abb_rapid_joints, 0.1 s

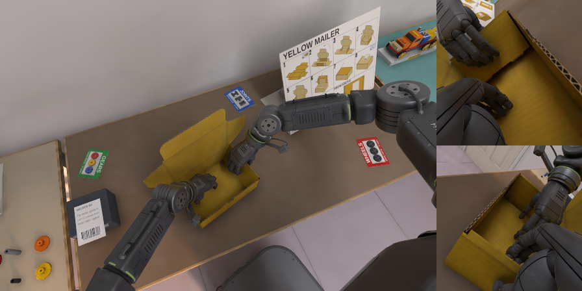R joints 62 44 -92 90 101 -46 -54, 457 -118 49, -5 -2 -100, 4 100 -2, 22, tips 13 23 103, 18 57 104, 3 59 104, -11 60 102, -23 62 92. L joints 56 31 -89 85 81 -38 -32, 467 23 14, -1 -1 -100, -20 98 -1, 57, tips 12 -4 104, 18 -75 106, 4 -73 105, -11 -74 102, -23 -76 91. Torso joints 773. Base. Camera 245 107 793, 39 -25 -89, -58 -81 -3
T_ROB_R: MoveAbsJ [62.0,43.7,-91.7,90.1,101.1,-45.9,-54.3], vmax, fine, tool0;
T_ROB_R: g_MoveTo 22.1;
T_ROB_R: Set_thumb [13.2,23.3,102.8];
T_ROB_R: Set_index [17.8,57.0,104.4];
T_ROB_R: Set_middle [3.2,59.1,103.9];
T_ROB_R: Set_ring [-10.7,60.4,102.3];
T_ROB_R: Set_little [-22.8,61.9,91.7];
T_ROB_L: MoveAbsJ [55.6,30.9,-89.3,85.3,81.3,-37.6,-31.7], vmax, fine, tool0;
T_ROB_L: g_MoveTo 57.3;
T_ROB_L: Set_thumb [11.5,-4.0,104.4];
T_ROB_L: Set_index [17.7,-75.1,105.7];
T_ROB_L: Set_middle [3.6,-72.7,104.6];
T_ROB_L: Set_ring [-10.8,-74.0,102.1];
T_ROB_L: Set_little [-23.3,-76.0,91.4];
Set_torso [772.8];
Set_base [0.0,0.0,0.0];

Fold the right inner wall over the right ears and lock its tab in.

T_ROB_R: MoveAbsJ [61.7,43.2,-91.7,89.3,101.3,-45.8,-54.7], vmax, fine, tool0;
T_ROB_R: g_MoveTo 8.8;
T_ROB_R: Set_thumb [13.7,28.2,102.3];
T_ROB_R: Set_index [17.7,57.7,103.8];
T_ROB_R: Set_middle [3.2,60.1,103.8];
T_ROB_R: Set_ring [-10.7,60.3,102.3];
T_ROB_R: Set_little [-22.8,61.7,91.7];
T_ROB_L: MoveAbsJ [54.9,30.5,-89.5,83.9,81.7,-37.1,-32.8], vmax, fine, tool0;
T_ROB_L: g_MoveTo 56.3;
T_ROB_L: Set_thumb [13.6,-5.2,104.7];
T_ROB_L: Set_index [18.4,-75.1,105.4];
T_ROB_L: Set_middle [3.5,-73.5,105.6];
T_ROB_L: Set_ring [-10.9,-74.1,102.0];
T_ROB_L: Set_little [-23.6,-75.9,91.5];
Set_torso [771.8];
